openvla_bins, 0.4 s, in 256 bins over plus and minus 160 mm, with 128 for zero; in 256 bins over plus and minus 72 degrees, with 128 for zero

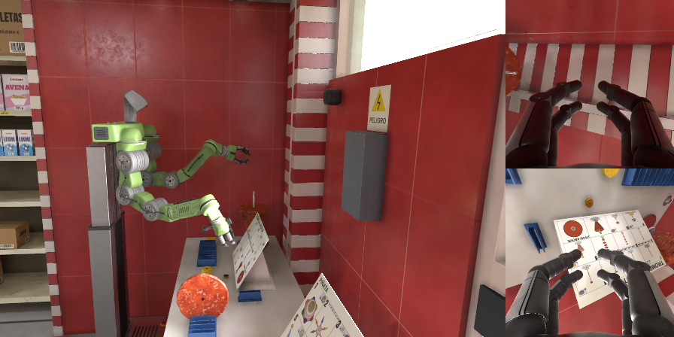R -111 344 1558, 33 74 59, -18 -56 81, 23, tips 18 -19 147, 18 20 147, -18 19 147, -18 -20 147. L -41 -74 2005, 81 18 56, 23 -97 -3, 23, tips 19 19 146, 18 -20 147, -18 -20 147, -18 20 147. Base. Camera 864, 1 -98 -17

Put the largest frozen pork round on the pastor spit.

111 142 55 110 126 136 47 128 128 128 128 128 128 128 128 128 128 128 128 128 128 128 128 128 128 47 128 128 128 128 128 128 128 128 128 128 128 128 128 128 128
